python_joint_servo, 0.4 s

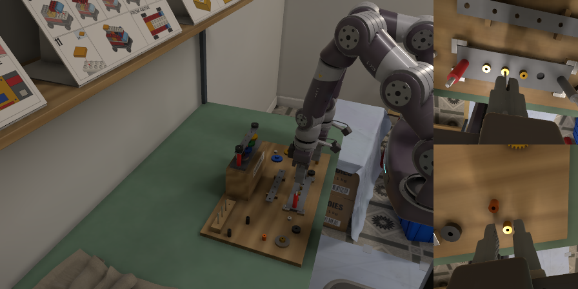R joints 0 26 42 106 2 6 -3, 354 -189 52, 0 0 -100, 2 -100 0, 21. L joints -28 45 2 119 -1 14 30, 373 22 91, 1 0 -100, 2 -100 0, 2. Torso joints 747. Base. Camera 253 937 789, 34 -77 -54, -91 -40 -1
right.servo_j([0.001, 0.457, 0.735, 1.846, 0.032, 0.103, -0.048])
right.gripper.move(0.021)
left.servo_j([-0.491, 0.781, 0.036, 2.073, -0.010, 0.243, 0.518])
left.gripper.move(0.002)
torso.move(0.747)
base.move(0.000, 0.000, 0.000)

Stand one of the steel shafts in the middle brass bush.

left.servo_j([-0.491, 0.797, 0.043, 2.064, -0.012, 0.229, 0.518])
left.gripper.move(0.000)
